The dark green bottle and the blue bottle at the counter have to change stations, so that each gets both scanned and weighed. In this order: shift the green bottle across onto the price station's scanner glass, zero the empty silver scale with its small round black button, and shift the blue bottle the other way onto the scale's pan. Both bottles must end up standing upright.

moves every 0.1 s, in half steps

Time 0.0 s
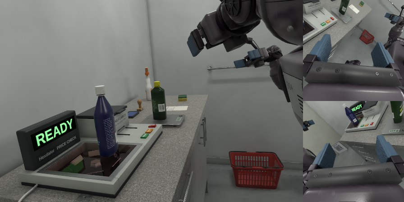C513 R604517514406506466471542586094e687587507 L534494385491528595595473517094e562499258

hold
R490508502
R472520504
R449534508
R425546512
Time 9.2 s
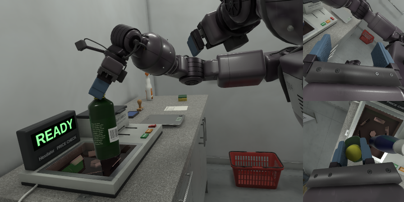C513 R454524403442580484474500597031e536520471 L534494385491529595595473517094e562499258

R459542512
R481540509
R495530507
R499522504
hold
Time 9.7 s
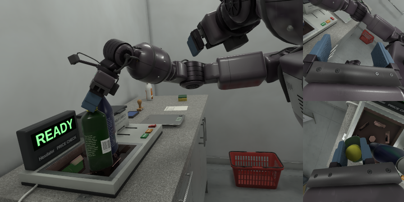C513 R448532405442580484473500596031e536523469 L534494385491529595595473517094e562499258

R498512502
hold
hold
R498508502500500498525
R498504502500500498533
R496502503
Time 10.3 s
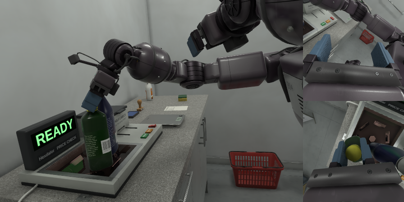C513 R448532405442580484473500596031e536523469 L534494385491529595595473517094e562499258

R498502502
hold
hold
hold
R502498502
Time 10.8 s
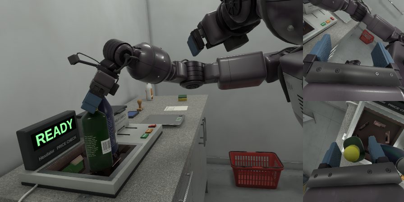C513 R448532405442580484473500596064e536523469 L534494385491528595595473517094e562499258

R511486506
R526468512
R548448523
R564440537500500500460e511492557
R573448553500506500460
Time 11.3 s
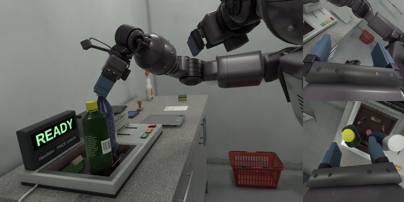C513 R459521411442580484474500596064e537521478 L534494384491528595595473517094e562499258

R577464569500510498460
R575482581499514496500
R573500590499516494500
R565518595499518494460
R561530596501518494462
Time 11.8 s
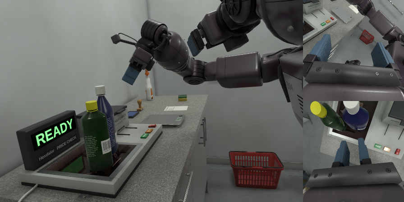C513 R477520433442581491487502599016e545524500 L534494385491528595595473517094e562499258

R557534596501520494500
R557536596499520494500e552536573
R557538596499522494500e558532574
R558538598499522494500e569506580
R557536596499524494500e575494579
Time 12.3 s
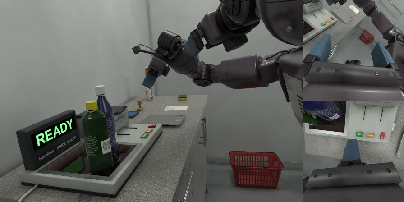C513 R492529459445583501506503600000e560531520 L534494385491528595595473517094e562499258

R559534596499524492500
R559538596499524492500
R555538597499524494500
R557536594499524494500
R559534594501524494500
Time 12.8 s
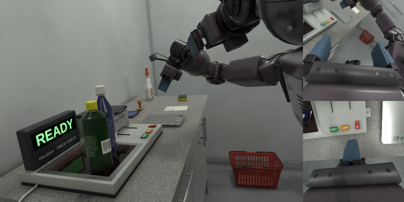C513 R506539484451586511528503596000e581533537 L534494385491528595595473517094e562499258

R557534594501522494500
R557536594499522494500
R557536594499522494500
R557534594499522494500
R557534594499520494500
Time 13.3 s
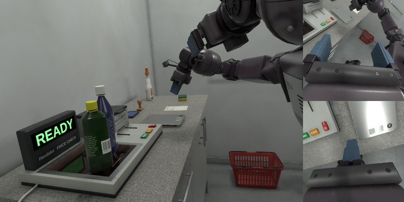C513 R521548509458589520546502589000e606532548 L534494385491528595595473517094e562499258

R555536595499520494500
R553540593499518496500
R549546592501518496500e586486509
R539552585501516496500
R528558575499514496500
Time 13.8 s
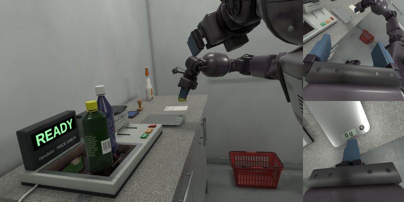C513 R533560533466590525560500580000e629528552 L534494385491528595595473517094e562499258

R512550553500510498500
R500538528
R496520511500502500500
hold
R500500500
